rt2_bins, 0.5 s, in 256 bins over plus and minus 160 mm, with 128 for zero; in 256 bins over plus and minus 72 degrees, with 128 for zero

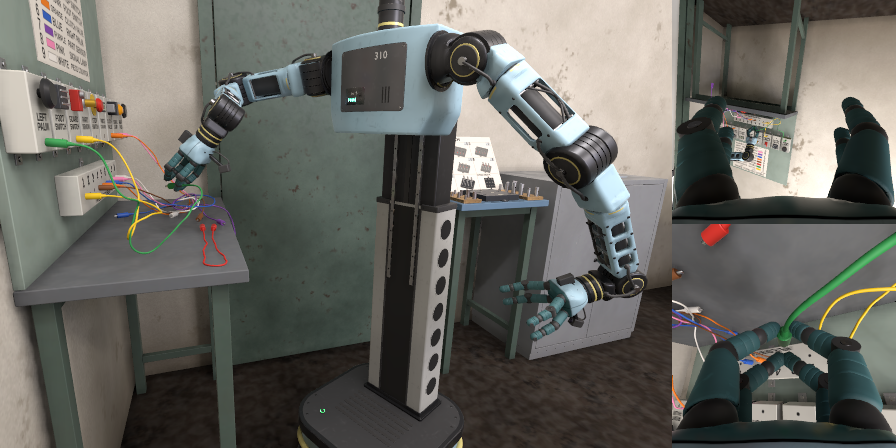R 452 -347 966, 43 -47 -77, 76 65 3, 6, tips 18 -11 129, 19 11 130, -19 4 128, -19 -5 128. L 3 365 724, 64 -67 -39, 68 72 -12, 112, tips 19 66 131, 19 -66 131, -19 -66 131, -19 66 131. Base. Camera 844 626 1101, -69 -69 -24, -71 70 2

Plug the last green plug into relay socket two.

0 194 86 116 116 119 162 255 128 127 130 128 128 128 128 128 128 128 127 129 128 128 128 128 128 128 0 128 128 128 128 128 128 128 128 128 128 128 128 128 128 128
